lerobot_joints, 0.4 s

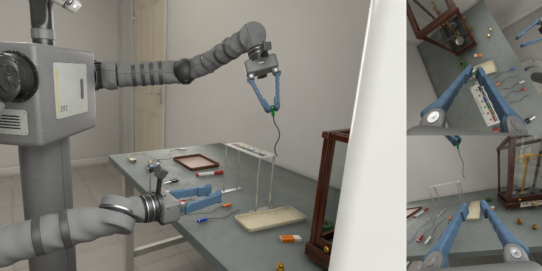R joints 1 38 -21 114 -97 15 -54, 561 -141 159, 76 65 -1, 65 -76 0, 30. L joints 93 18 -66 61 -126 102 -79, 718 50 376, 29 -39 -87, -96 -6 -29, 8. Camera 614 -864 475, -11 97 -21, 99 12 5
{"right_j1.pos": 1.4, "right_j2.pos": 37.8, "right_j3.pos": -20.8, "right_j4.pos": 113.7, "right_j5.pos": -97.0, "right_j6.pos": 15.3, "right_j7.pos": -53.9, "right_grip.pos": 24, "left_j1.pos": 93.1, "left_j2.pos": 18.3, "left_j3.pos": -66.2, "left_j4.pos": 61.3, "left_j5.pos": -125.6, "left_j6.pos": 102.0, "left_j7.pos": -79.3, "left_grip.pos": 7}

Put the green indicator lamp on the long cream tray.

{"right_j1.pos": -5.0, "right_j2.pos": 39.4, "right_j3.pos": -12.3, "right_j4.pos": 114.1, "right_j5.pos": -85.1, "right_j6.pos": 15.7, "right_j7.pos": -65.3, "right_grip.pos": 24, "left_j1.pos": 93.8, "left_j2.pos": 7.7, "left_j3.pos": -79.6, "left_j4.pos": 44.5, "left_j5.pos": -123.0, "left_j6.pos": 104.4, "left_j7.pos": -114.7, "left_grip.pos": 0}
